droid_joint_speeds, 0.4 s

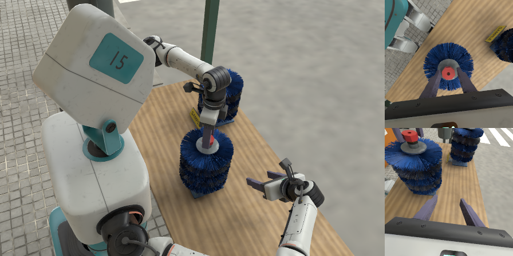R joints 99 47 -107 84 -42 55 -66, 540 -120 167, 6 70 -71, 100 -9 0, 72. L joints 106 20 -82 95 -74 102 -145, 414 45 263, 0 0 -100, 69 72 0, 51. Torso joints 325. Base. Camera 15 -522 1078, 34 58 -74, 89 -45 6

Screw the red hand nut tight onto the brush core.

[0.00, 0.00, 0.00, 0.00, 0.00, 0.00, 0.00, 0.44, 0.03, 0.00, -0.03, 0.01, 0.02, -0.02, 0.34, 0.59, 0.000, 0.000, 0.000, 0.000]
